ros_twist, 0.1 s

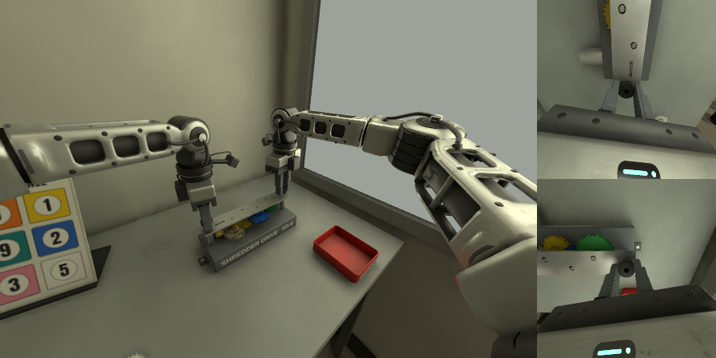R 537 -292 124, 0 0 -100, 41 -91 0, 25. L 487 -52 124, 1 0 -100, -100 -1 -1, 25. Base. Camera 122 -40 413, 79 -39 -47, -44 -90 0

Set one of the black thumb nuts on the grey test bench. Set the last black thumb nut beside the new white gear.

right_twist: {linear: {x: 0.000, y: 0.000, z: 0.000}, angular: {x: 0.00, y: 0.00, z: 1.99}}
right_gripper: {position: 0.000}
left_twist: {linear: {x: 0.000, y: 0.000, z: 0.000}, angular: {x: 0.00, y: 0.01, z: 1.99}}
left_gripper: {position: 0.000}
cmd_vel: {linear: {x: 0.000, y: 0.000}, angular: {z: 0.00}}
